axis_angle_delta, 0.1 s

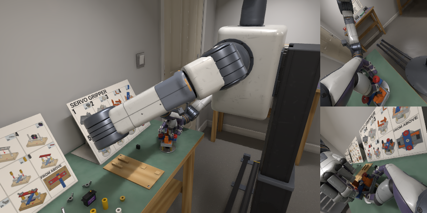R 367 -38 51, -36 90 -26, 93 37 -1, 47, tips 15 15 124, 24 77 125, 6 77 125, -10 43 56, -22 42 51. L 317 -7 87, -1 1 -100, 14 99 1, 27, tips 15 -26 124, 24 -67 125, 6 -67 125, -9 -40 64, -21 -39 58. Base. Camera -71 757 596, 48 -78 -39, -86 -52 -1

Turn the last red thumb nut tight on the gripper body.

right position: 0.0 0.0 0.1; rotation: 0.56 -0.82 -0.06 0.1; gripper: 3.2; thumb: 0.1 1.4 -0.2; index: -0.1 -0.8 -0.1; middle: 0.0 -0.5 -0.1; ring: 0.0 -0.1 0.0; little: 0.0 0.0 0.0
left position: 0.0 0.0 0.0; rotation: -0.01 -0.02 1.00 26.5; gripper: 2.7; thumb: 0.0 0.0 0.0; index: 0.0 0.0 0.1; middle: 0.0 0.0 0.0; ring: 0.0 0.0 0.1; little: 0.0 0.0 0.0
base: 0.0 0.0 0.0
